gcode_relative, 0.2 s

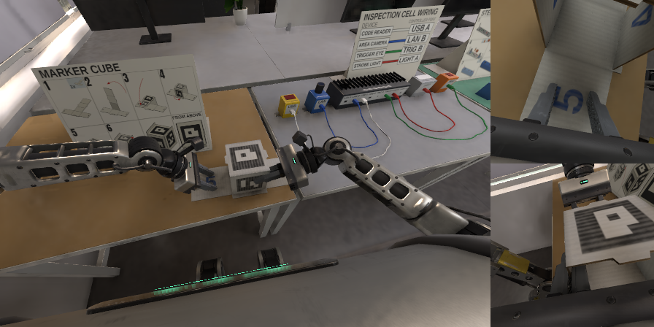R 328 -81 818, -2 93 -36, 100 3 1, 2. L 378 55 758, 6 -54 -84, -99 -11 0, 44. Base. Head -9 55. Camera 110 -11 1213, 57 -9 -82, -16 -99 0

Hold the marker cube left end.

T1 G91 G1 X0.0 Y0.0 Z0.0 A0.0 B0.0 C0.0 S28.4
